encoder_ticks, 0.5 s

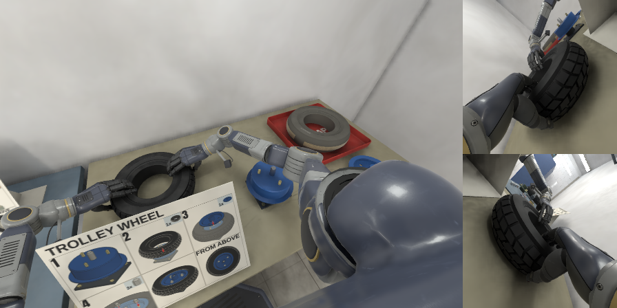R joints 38 58 -83 49 131 -62 -109, 584 -108 853, 24 45 -86, 0 89 46, 83, tips 15 0 125, 21 99 126, 4 98 125, -13 100 121, -28 95 107. L joints 34 46 -49 48 101 -76 -105, 582 130 855, 24 -46 -85, 0 88 -48, 85, tips 15 1 125, 20 -101 126, 4 -98 125, -13 -97 122, -28 -97 106. Torso joints 596. Base. Camera 101 -41 1456, 57 -35 -74, -53 -85 0
2485,2705,1109,2603,3542,1344,805,83,15,0,125,21,99,126,4,98,125,-13,100,121,-28,95,107,2435,2574,1490,2590,3199,1184,855,85,15,1,125,20,-101,126,4,-98,125,-13,-97,122,-28,-97,106,596,0,0,2048

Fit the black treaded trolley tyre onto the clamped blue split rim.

2540,2779,1106,2735,3533,1356,933,68,20,63,109,20,62,126,4,77,124,-12,89,122,-28,95,108,2481,2612,1477,2726,3194,1167,997,70,20,-64,108,20,-66,128,4,-79,124,-12,-90,123,-28,-97,106,597,0,0,2048
